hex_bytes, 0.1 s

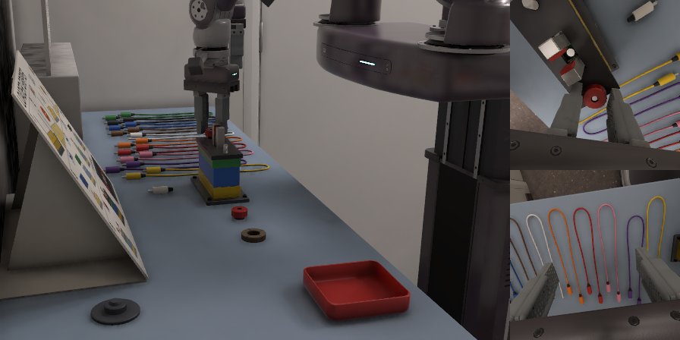R -56 205 1492, 0 100 0, 33 0 -94, 94. L -79 303 1255, 0 100 0, -90 0 43, 32. Base. Camera 1264, 0 29 96, 100 -1 0

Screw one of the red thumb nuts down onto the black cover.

8008008008008008000007FE8067FF8007FF566A90800800800
